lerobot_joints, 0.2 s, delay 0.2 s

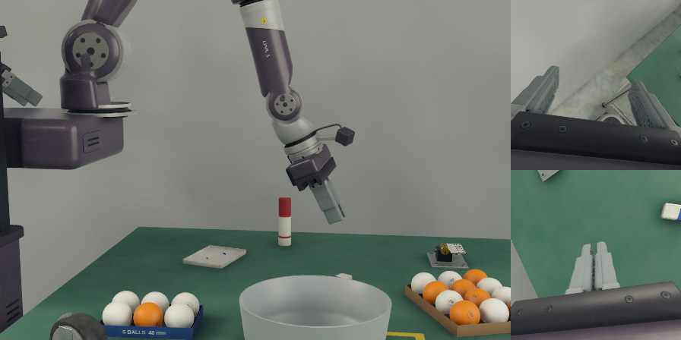R joints 79 23 49 94 -1 -11 -154, 141 -603 90, 9 -42 -90, -96 19 -18, 7. L joints 15 -8 34 138 101 47 24, 352 98 282, 50 -61 -61, -75 -66 5, 94. Torso joints 759. Base. Camera -1092 -669 365, 97 17 -16, 17 -99 0
{"right_j1.pos": 79.1, "right_j2.pos": 23.0, "right_j3.pos": 48.8, "right_j4.pos": 93.8, "right_j5.pos": -1.3, "right_j6.pos": -11.0, "right_j7.pos": -154.2, "right_grip.pos": 7, "left_j1.pos": 14.8, "left_j2.pos": -8.3, "left_j3.pos": 33.5, "left_j4.pos": 138.1, "left_j5.pos": 100.6, "left_j6.pos": 47.3, "left_j7.pos": 24.4, "left_grip.pos": 100, "t1.pos": 759.1, "forward.pos": 0.0, "left.pos": 0.0, "turn_left.pos": 0.0}

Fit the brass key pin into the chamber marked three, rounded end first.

{"right_j1.pos": 89.2, "right_j2.pos": 20.3, "right_j3.pos": 46.1, "right_j4.pos": 114.7, "right_j5.pos": -38.2, "right_j6.pos": -25.5, "right_j7.pos": -113.1, "right_grip.pos": 9, "left_j1.pos": 14.8, "left_j2.pos": -8.4, "left_j3.pos": 33.5, "left_j4.pos": 138.2, "left_j5.pos": 100.6, "left_j6.pos": 47.3, "left_j7.pos": 24.4, "left_grip.pos": 100, "t1.pos": 759.1, "forward.pos": 0.1, "left.pos": -0.2, "turn_left.pos": 0.0}
